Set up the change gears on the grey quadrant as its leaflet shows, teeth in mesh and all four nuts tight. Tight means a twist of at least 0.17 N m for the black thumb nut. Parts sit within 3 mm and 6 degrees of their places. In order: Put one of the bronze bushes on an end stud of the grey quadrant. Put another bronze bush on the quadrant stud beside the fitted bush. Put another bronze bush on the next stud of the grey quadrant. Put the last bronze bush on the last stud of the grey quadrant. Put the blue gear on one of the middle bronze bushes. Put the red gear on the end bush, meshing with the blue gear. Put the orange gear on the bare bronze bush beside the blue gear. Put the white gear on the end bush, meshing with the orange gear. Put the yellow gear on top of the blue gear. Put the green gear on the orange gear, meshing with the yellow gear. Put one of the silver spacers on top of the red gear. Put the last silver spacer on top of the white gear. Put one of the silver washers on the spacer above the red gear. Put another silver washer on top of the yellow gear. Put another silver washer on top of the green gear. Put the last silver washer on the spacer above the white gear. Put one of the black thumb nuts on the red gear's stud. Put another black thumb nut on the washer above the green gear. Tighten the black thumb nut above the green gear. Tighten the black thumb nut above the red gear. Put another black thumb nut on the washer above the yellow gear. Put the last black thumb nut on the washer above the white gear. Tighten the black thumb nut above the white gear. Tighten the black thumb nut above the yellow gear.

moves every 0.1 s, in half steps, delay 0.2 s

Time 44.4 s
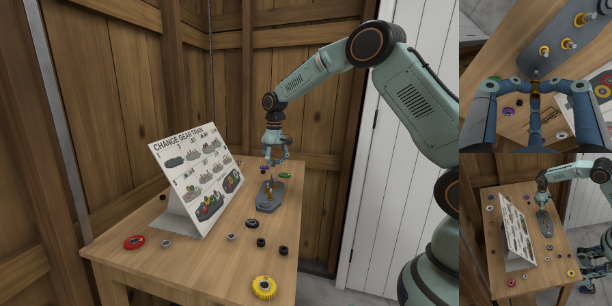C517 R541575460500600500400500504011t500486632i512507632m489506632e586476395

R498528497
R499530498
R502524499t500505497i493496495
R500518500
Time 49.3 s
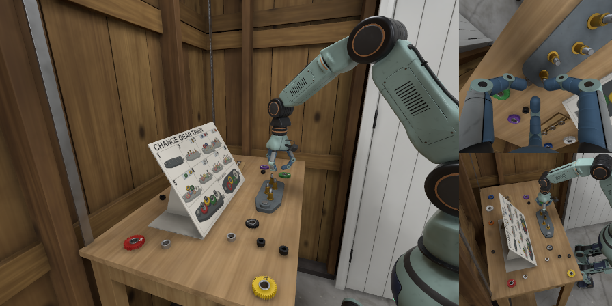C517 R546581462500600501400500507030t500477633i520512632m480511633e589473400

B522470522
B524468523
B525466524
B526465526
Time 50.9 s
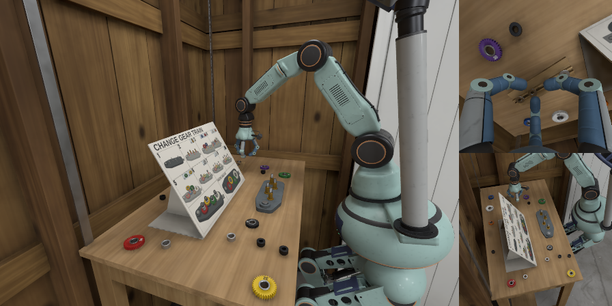C517 R515581509500600500402500478030t500477633i520512632m480511633e573473461

B511485511
B509488508
B505492505
hold
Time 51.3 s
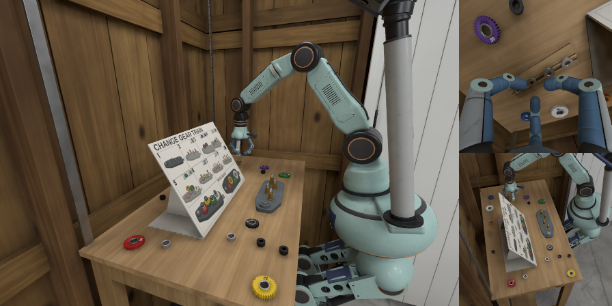C517 R510581514500600500403500475030t500477633i520512632m480511633e570473469

hold
hold
hold
hold
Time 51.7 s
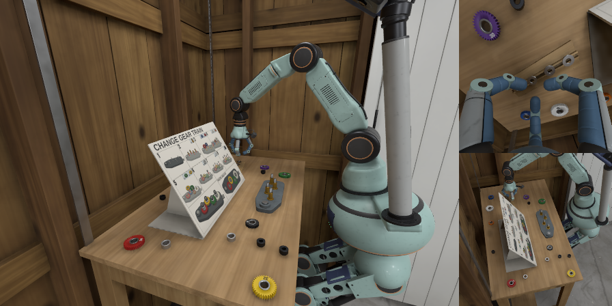C517 R510581514500600500403500474030t500477633i520512632m480511633e570473469

R490500514500506500500t500491500i508505500m492505500
R478500529500512500500
R467504548500516500500
R457504562500516500500
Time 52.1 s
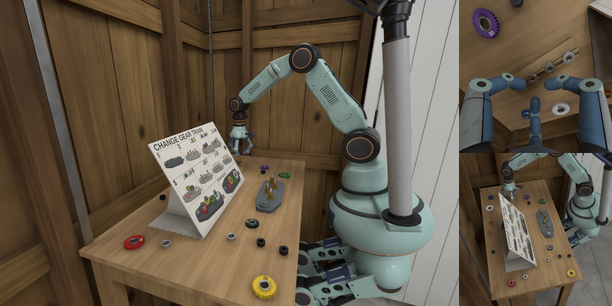C517 R508581517500600500402500479042t500470633i525515633m475514633e568475471

R449504572500516500500
R445504577500516500500
R446506578500516500500
R446508578501516502500
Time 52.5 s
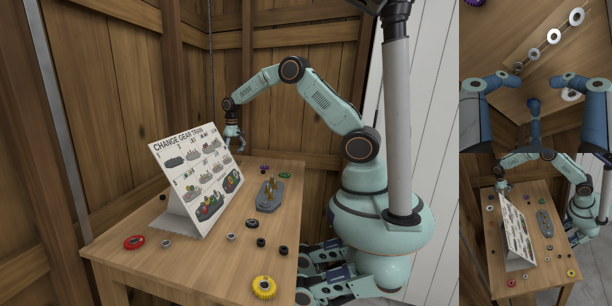C517 R497582532501600500400500491049t500467633i528516633m472516633e560487481

R447512573501514502500
R453518567501514502500
R467524548501516502500
R480524528501514502500
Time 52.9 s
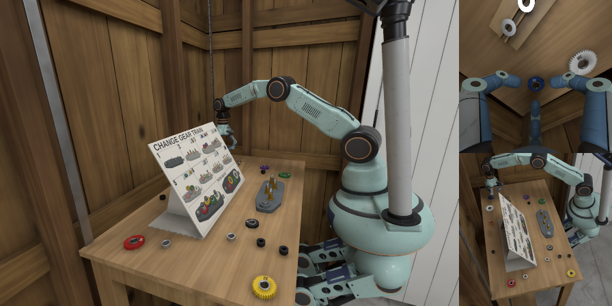C517 R487584546501600499400501500049t500467633i528516633m472516633e553500490

R490514511501508502500
R498506504
hold
hold
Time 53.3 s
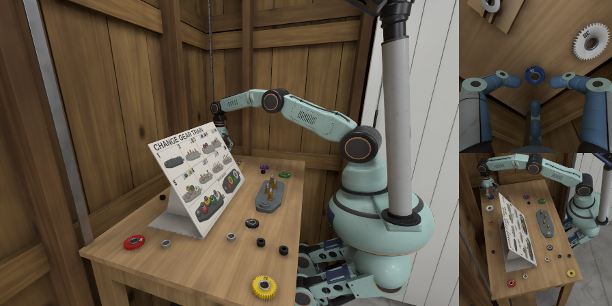C517 R484588551500600500400500509049t500467633i528516633m472516633e549513495

hold
R500520500
R501540502
R501554502
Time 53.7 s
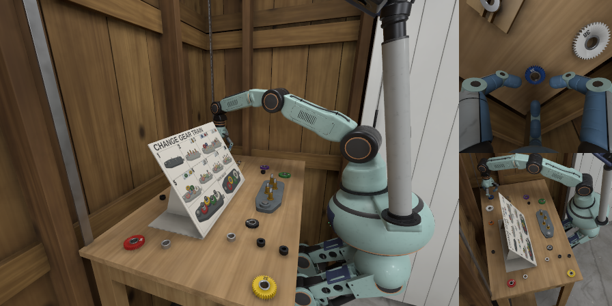C517 R484589551500600500400500509049t500467633i528516633m472516633e549513495

R500554500
R502544499
R500528500
R500512500
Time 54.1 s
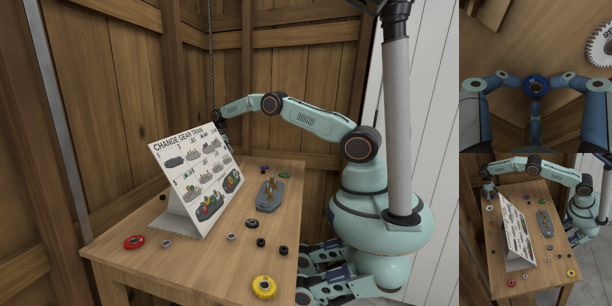C517 R484600551500600500400500509049t500467633i528516633m472516633e548517496

hold
Rt500500501i500500501
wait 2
Ri501499501
R500504500
Rm499501501
Rt500500501
hold
Ri501500501
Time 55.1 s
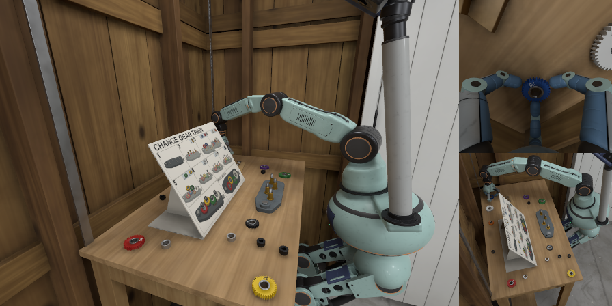C517 R484601552500600500400500509048t500468633i528516633m472516633e548517496

Rt500504500i496497500m504498500
R500504500i496498500
Ri495497500
Ri499500500
Rt500505499i495497498m505497498
Rt500509496i490495495m510494495
Rt500512494i486492492m513492492
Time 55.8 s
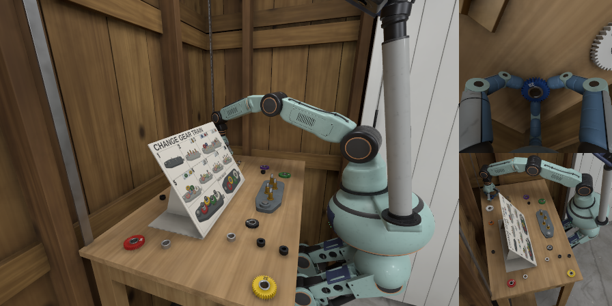C517 R484601552500600500400500509042t500471633i525514633m475515633e548517496

Rt500510495
Ri488493493m512493493
hold
Ri488494494
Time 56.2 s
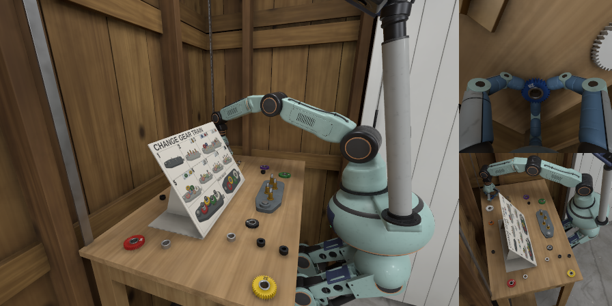C517 R484601552500600500400500509039t500473632i524513632m476514632e548517496

R500500500
R500492500
R502482499
R505468497
R511458491
R531456478
